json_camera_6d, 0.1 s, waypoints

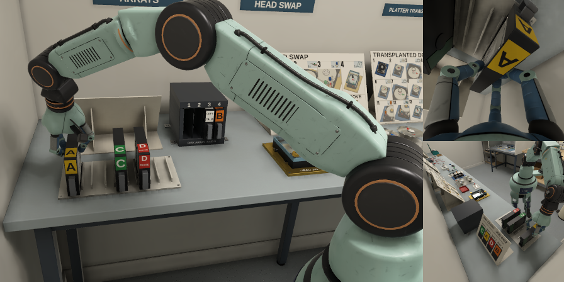R -366 19 928, -15 69 71, -96 6 -27, 18, tips 0 -27 146, 5 11 140, -6 11 140. Camera 560, 7 -89 -45
{"arm": {"position": [-0.366, 0.019, 0.928], "rotation": [0.226, 0.725, -0.651, -0.962, 0.061, -0.265], "gripper": 0.018, "thumb": [0.000, -0.027, 0.146], "index": [0.005, 0.011, 0.140], "middle": [-0.006, 0.011, 0.140]}}

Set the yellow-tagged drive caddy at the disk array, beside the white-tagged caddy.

{"arm": {"position": [-0.363, -0.011, 0.913], "rotation": [0.224, 0.727, -0.649, -0.962, 0.057, -0.268], "gripper": 0.016, "thumb": [0.000, 0.012, 0.123], "index": [-0.011, -0.015, 0.122], "middle": [0.012, -0.013, 0.122]}}
